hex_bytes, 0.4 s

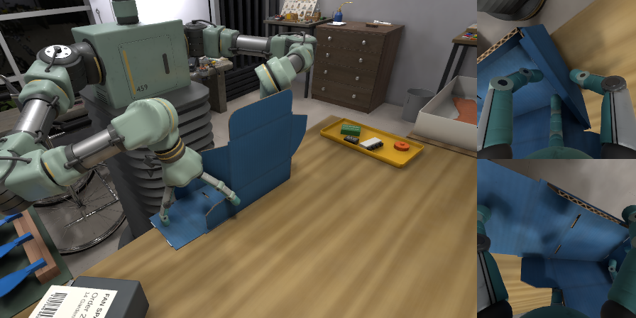R -112 449 513, 25 95 17, 77 -30 56, 142, tips 0 -97 137, 84 49 136, -84 49 137. L 61 451 651, -4 100 -4, 75 6 66, 45, tips 0 30 146, 26 -16 145, -26 -16 145. Base. Camera 485, -3 56 83, 100 5 0

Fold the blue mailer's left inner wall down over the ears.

8008008008008008000008008008008008008008008008007FD8058267AD80E800B8A8008008007EB81380180F809802800800800
